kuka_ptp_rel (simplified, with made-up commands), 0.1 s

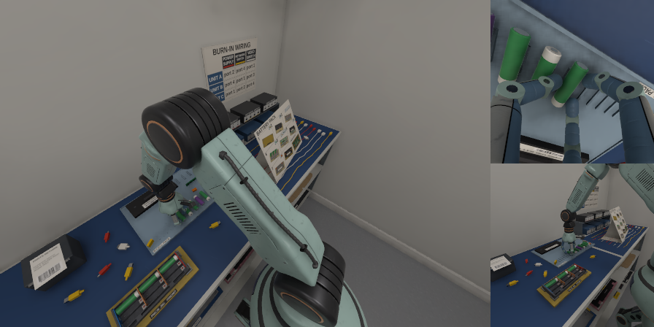R joints -9 32 105 -2 35 -80, 469 80 24, 1 0 -100, -2 100 0, 29, tips 0 -22 146, 19 11 147, -20 12 147. Torso joints 286. Base. Camera 26 149 680, 47 -53 -70, -75 -66 0

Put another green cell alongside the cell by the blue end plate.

PTP_REL {A1 -0.01, A2 0.03, A3 0.02, A4 -0.01, A5 -0.05, A6 0.01}
GRIP(24.9)
SET_thumb({thumb_x 0.0, thumb_y 5.5, thumb_z 0.8})
SET_index({index_x -2.0, index_y -0.9, index_z 0.0})
SET_middle({middle_x 4.4, middle_y -2.5, middle_z 0.0})
